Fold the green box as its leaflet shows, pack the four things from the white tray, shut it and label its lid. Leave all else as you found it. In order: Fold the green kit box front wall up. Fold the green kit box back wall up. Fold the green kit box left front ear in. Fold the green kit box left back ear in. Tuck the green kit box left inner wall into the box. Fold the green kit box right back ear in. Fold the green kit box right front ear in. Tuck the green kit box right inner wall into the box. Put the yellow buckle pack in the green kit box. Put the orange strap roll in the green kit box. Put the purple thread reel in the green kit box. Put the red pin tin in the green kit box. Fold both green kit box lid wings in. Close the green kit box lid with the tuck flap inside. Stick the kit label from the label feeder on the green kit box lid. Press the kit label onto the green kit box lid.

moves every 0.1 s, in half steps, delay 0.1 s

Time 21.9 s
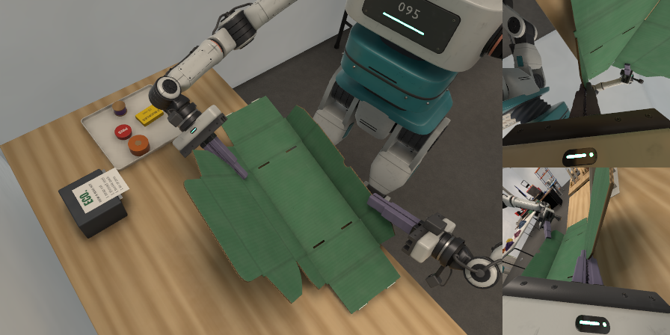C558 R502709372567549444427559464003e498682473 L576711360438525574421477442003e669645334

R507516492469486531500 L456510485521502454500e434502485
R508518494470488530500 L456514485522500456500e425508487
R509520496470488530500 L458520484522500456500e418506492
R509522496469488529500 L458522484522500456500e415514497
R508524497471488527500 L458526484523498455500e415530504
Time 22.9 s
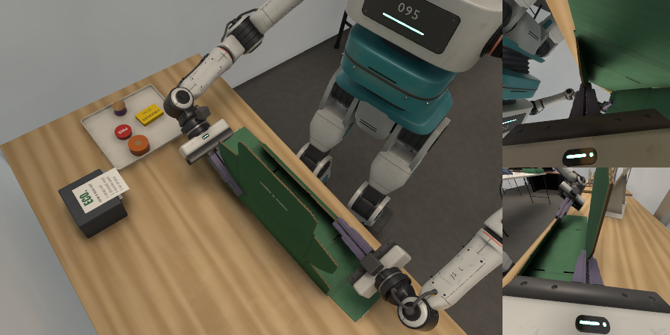C558 R501721368560543433423507436003e503690476 L558724351461531587439561450003e627660337

R500514493 L482516496509498483500
L490506503
hold
hold
L499498508492500509500
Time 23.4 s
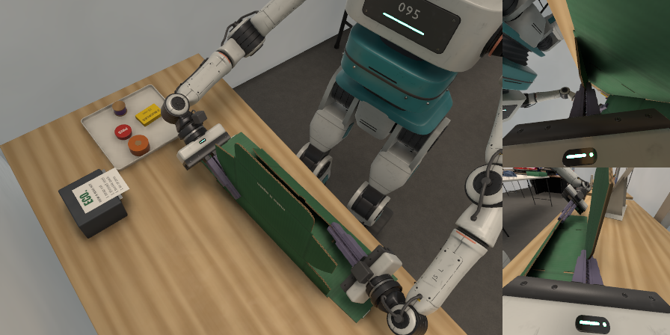C558 R501723368561542433424507435003e503690474 L556726350463531587444568452003e620665341

L504492512485500519500e565452460
L508490514481500525500e576452465
L511488517476500528500e578454471
L516488521469500539500e593454477
L522486526462500546500e606460485
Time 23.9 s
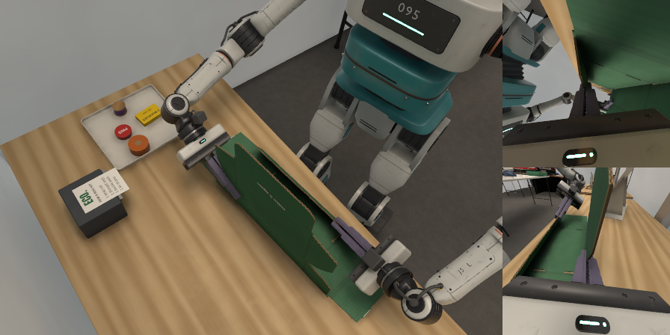C558 R501723368561542433424507435003e503690474 L559723353454539580431541440003e641652332

L525490529460500550500e613474497
L526494531460500550500
L525498529461502547500
L521502524466502538523
L509502516481502522500
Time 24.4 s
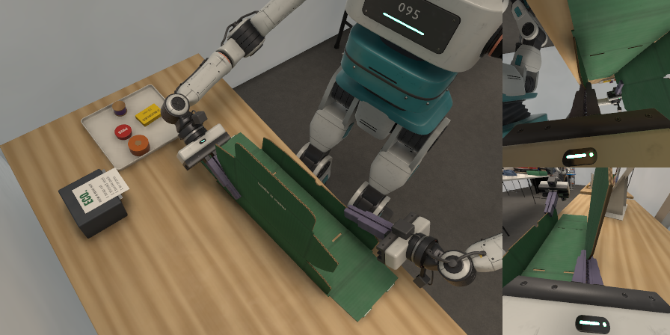C558 R501723368561542433424506435003e503690474 L567721359436542564425487435003e667648334

hold
hold
hold
L500502500
L510496493
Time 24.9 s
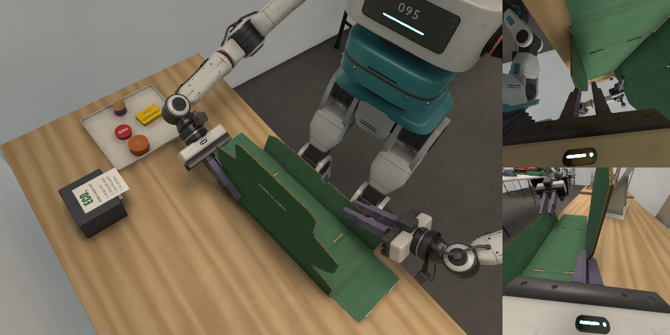C558 R502723367561542433424507435003e504690474 L567721360436542564425483436026e668649334

L529482473498500501500
L548470454498500504500
L557466446
L557466449498500501500
L554466452498500501500
